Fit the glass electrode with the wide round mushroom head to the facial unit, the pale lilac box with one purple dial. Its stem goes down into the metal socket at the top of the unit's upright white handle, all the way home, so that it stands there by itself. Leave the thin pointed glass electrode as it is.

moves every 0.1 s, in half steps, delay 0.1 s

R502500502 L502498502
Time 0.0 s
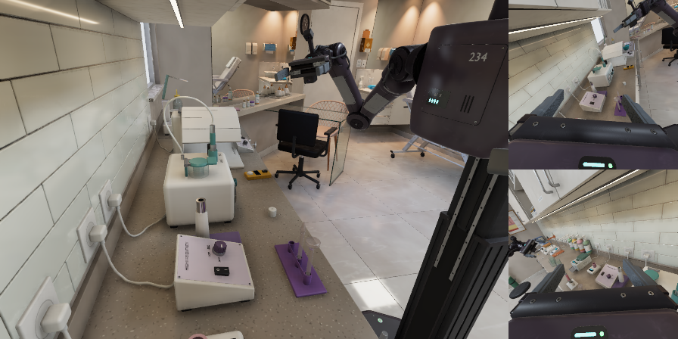C523 R531514443451517414416520551110e614556520 L561526309440520577576543548110e665472291

R501508490
R501524472500500500497
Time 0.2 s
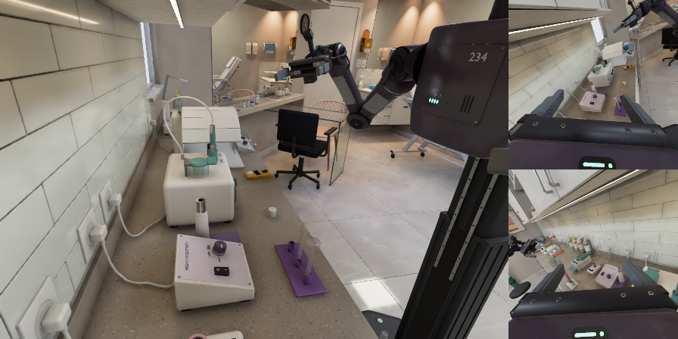C523 R531515442451517414416520551110e614556519 L561526309440520577576543548110e665472291

R501540452
R503552434500500500488
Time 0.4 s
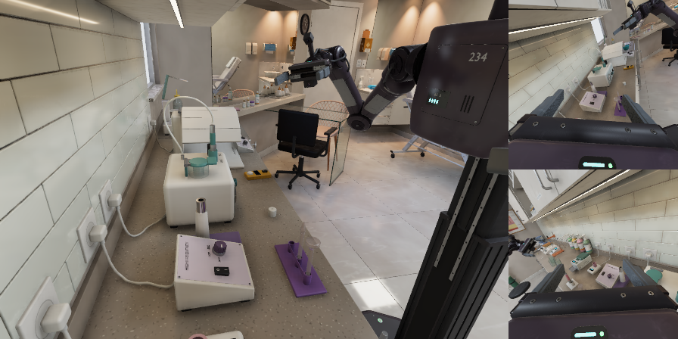C523 R530519437451517414416520551107e615557518 L561526309440521577576543548110e665472291

R507560422504500498500
R507566418511502495487
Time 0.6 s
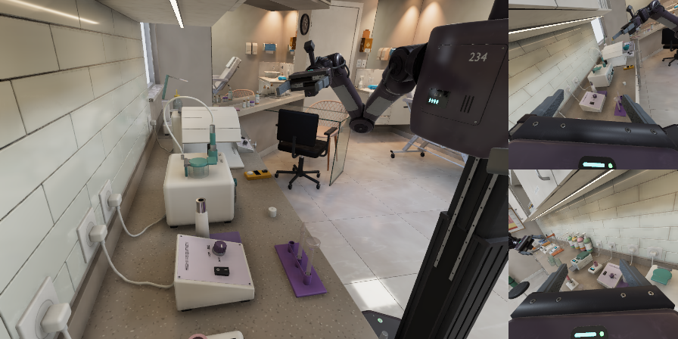C523 R531526428452518414417519551098e615559516 L561526309440520577576543548110e665472291

R509566417519504490500e452498495
R511566419528504487487e422488493
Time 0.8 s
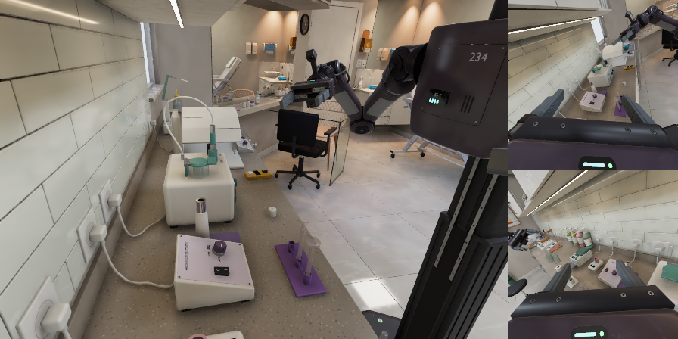C523 R531534418451526417418519554085e611559515 L561526309440520577576543548110e665472291

R513566423532504486500e401484483
R514564427532506484488e388486461
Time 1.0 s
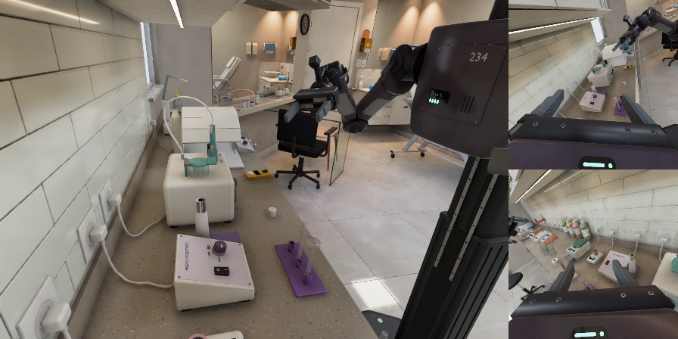C523 R532541409452538421420517557072e600558514 L561526309440521577576543548110e665472291

R516560431532506482500e380490436
R516556433532504484492e378472426
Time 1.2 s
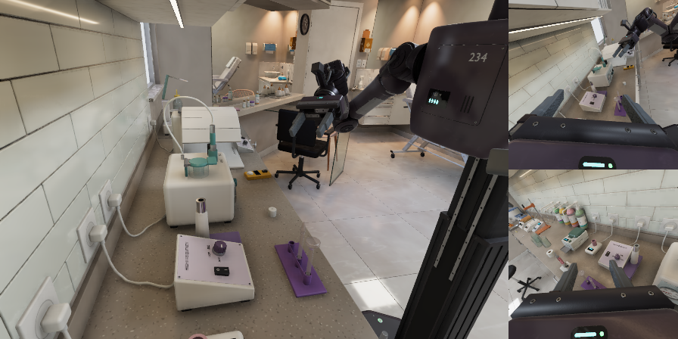C523 R534548401453550427422516561060e588557507 L561526309440521577576543548110e665472291

R518554434534504484500e374450423
R519554438534506484500e379432416 L504498502
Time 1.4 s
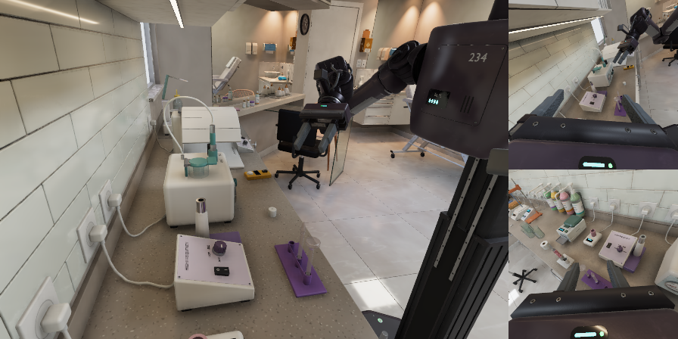C523 R535554393456562435424513564052e574552499 L561526309440520577576543548110e665472291

R519556438532504484500e394424407
R521560436532504484500e404408405
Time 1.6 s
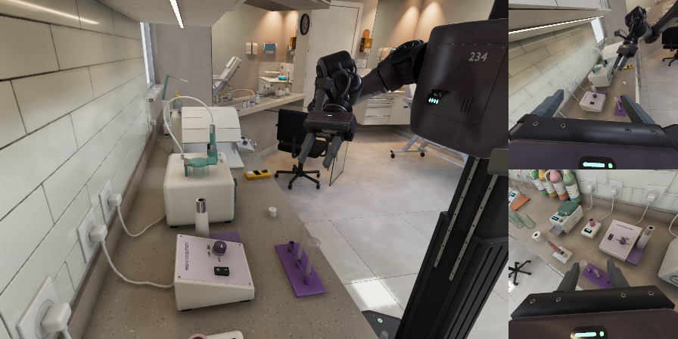C523 R537560386459572444426509567052e562544490 L561527309440520577576543548110e665472291

R521564440532504484500e422406403
R516564447528504485500e448420408
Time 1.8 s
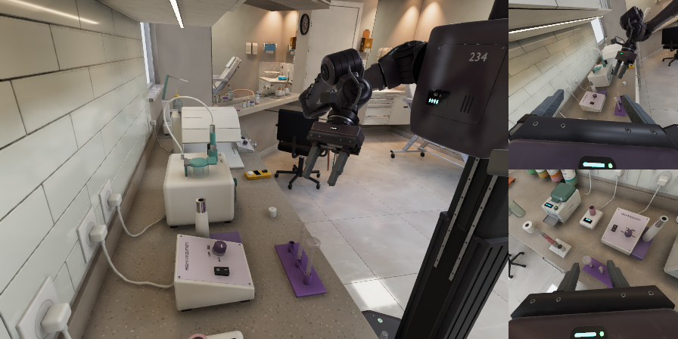C523 R539568378462581454428505569052e553533479 L561527309440520577576543548110e665471291

R512562461523504489500e466434426
R509554473517502492500e480450443
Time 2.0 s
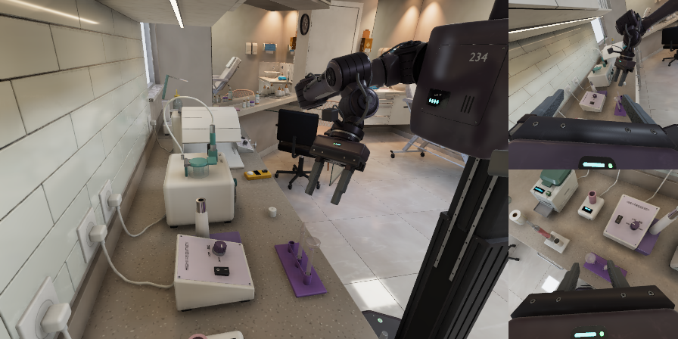C523 R540575373466586463429502571052e549526470 L561527308440520577576543548110e665471291

R504542484511502493500e490470463
R501532494507500495500e497484475
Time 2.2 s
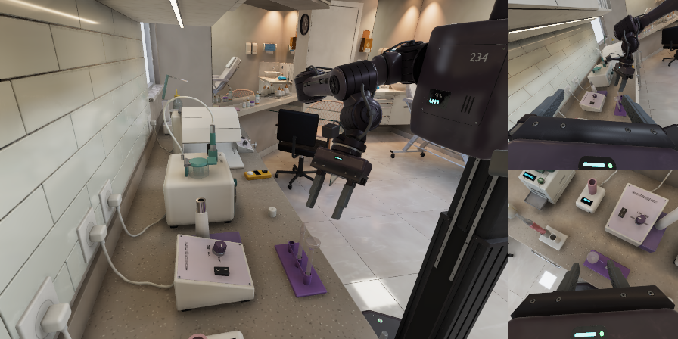C523 R540580371468589467430501571052e548522466 L561527308440520577576543548110e665471291

R500520500504500498500e497488488
R502510500e497488494
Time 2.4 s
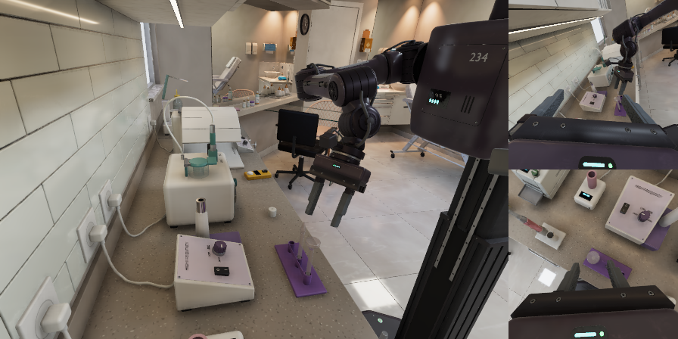C523 R539583371468590469430500571052e548521465 L561526309440520577576543548110e665471291

R502502500e498494496
Re498496500
